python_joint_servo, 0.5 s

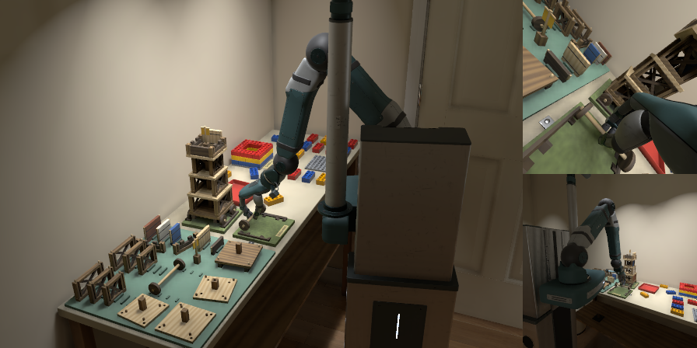R joints -72 36 131 -26 -8, 192 446 49, 9 1 -100, 20 98 2, 4, tips 15 37 125, 21 56 125, 4 55 125. Torso joints 676. Base. Camera -1282 126 931, 88 17 -44, 17 -98 -3
arm.servo_j([-1.260, 0.630, 2.284, -0.447, -0.135])
arm.gripper.move(0.004)
arm.move_thumb(0.015, 0.037, 0.125)
arm.move_index(0.021, 0.056, 0.125)
arm.move_middle(0.004, 0.055, 0.125)
torso.move(0.676)
base.move(0.000, 0.000, 0.000)

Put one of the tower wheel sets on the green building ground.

arm.servo_j([-1.259, 0.665, 2.276, -0.481, -0.136])
arm.gripper.move(0.000)
arm.move_thumb(0.014, 0.045, 0.122)
arm.move_index(0.021, 0.051, 0.123)
arm.move_middle(0.005, 0.051, 0.123)
